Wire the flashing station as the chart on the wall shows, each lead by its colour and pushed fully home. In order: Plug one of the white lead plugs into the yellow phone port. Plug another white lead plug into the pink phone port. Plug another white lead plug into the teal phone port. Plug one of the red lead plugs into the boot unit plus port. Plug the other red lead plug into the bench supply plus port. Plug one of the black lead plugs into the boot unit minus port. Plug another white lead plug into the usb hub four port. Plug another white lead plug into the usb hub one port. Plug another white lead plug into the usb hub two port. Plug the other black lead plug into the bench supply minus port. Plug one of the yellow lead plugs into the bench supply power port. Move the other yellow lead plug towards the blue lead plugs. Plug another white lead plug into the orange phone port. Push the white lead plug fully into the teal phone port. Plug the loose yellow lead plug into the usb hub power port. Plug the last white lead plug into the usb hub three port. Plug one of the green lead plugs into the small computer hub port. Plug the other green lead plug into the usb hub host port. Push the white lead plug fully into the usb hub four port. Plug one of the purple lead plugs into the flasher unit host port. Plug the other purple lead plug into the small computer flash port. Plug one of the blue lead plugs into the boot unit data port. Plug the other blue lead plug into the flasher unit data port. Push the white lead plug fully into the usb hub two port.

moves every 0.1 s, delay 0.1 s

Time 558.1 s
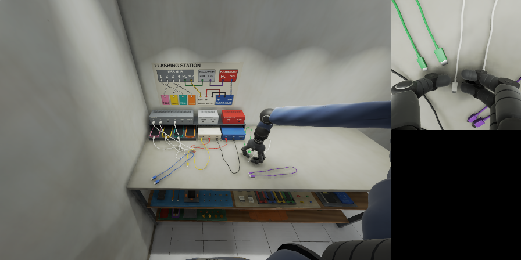C540 R598688393501600500574500433018t500479659i515519660m485520660e666550328

Ri500496501m500495500
Rt500503500i500496501m500495500
Rt500503500i500495500m500495500
Rt500503500i500495500m500495500
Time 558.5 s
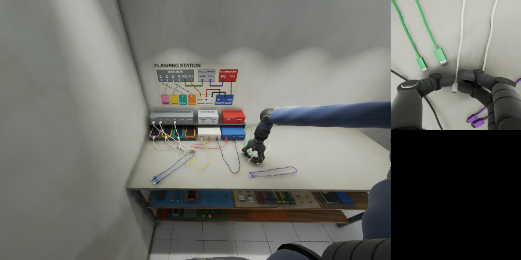C540 R598688393500600500574500433006t500486659i515514660m485514660e666550328

Rt500499500i500495500m500500499
Ri500495500
Ri500494499
Ri500494499
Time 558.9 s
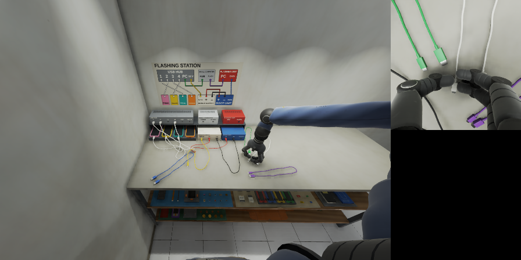C540 R598688393500600500574500433003t500485659i515509660m485513660e666550328

Ri500495500
Rt500504498i500499499m500498499
Rm500497499
Ri500500498
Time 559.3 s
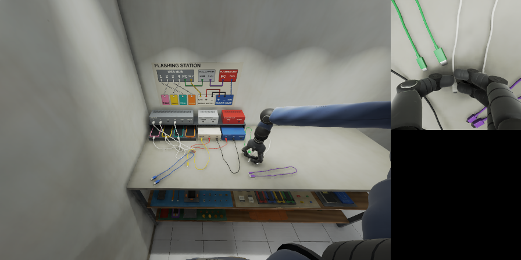C540 R598688393500600500574500433000t500486658i515505660m485513659e666550328

Ri500499499
hold
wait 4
R499497499t500503499
R499488499i500498499m500497499
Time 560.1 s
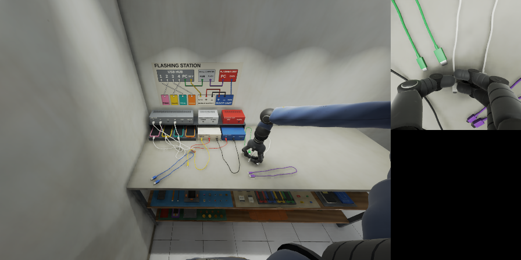C540 R598688393500600500574500433000t500487658i515505659m485513659e666550328

R498477498500501500500
R492466496500504500500t500503498i500497499m500497499
R484458494500509500500t500504498m500496499
R476456490499514500500i500496498e496485503
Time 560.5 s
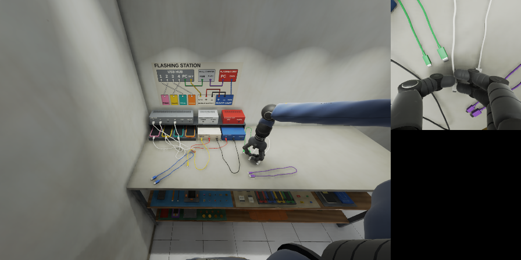C540 R597680393500600500572500431000t500488658i515505659m485512659e668548326

R470456487499518500500t500505497m500495498e495484505
R467457486499520500500t500506497i500496498e493484507
R466457486499520500500t500507496m500494497
R465458487499520500500i500495497
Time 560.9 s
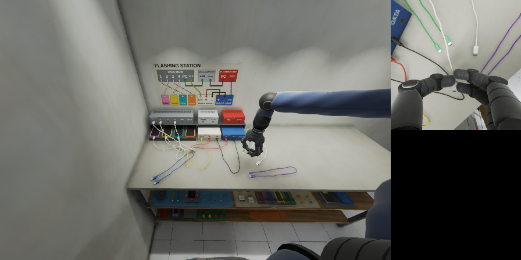C540 R586661388500600501552501415000t500488658i515504659m485512660e667541327

R463460488499521500500t500508496m500493497e486482514
R458468491499522500500e475471522
R452477494499524500500t500509495i500494497m500492496e467461527
R449488497499524500500e462472531
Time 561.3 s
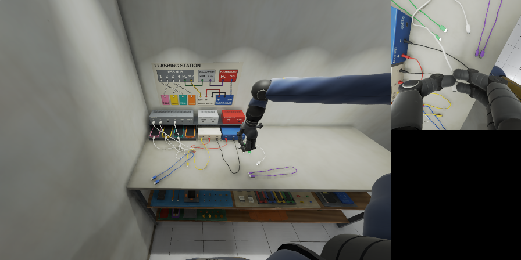C540 R569645384500600501523501403000t500488659i515504659m485512660e659531333

R448496500499524500500t500510494i500493496m500491495e463488532
R448502501499524501500e462498532
R447503502500523501500e462501531
R447503501500523501500e462502529
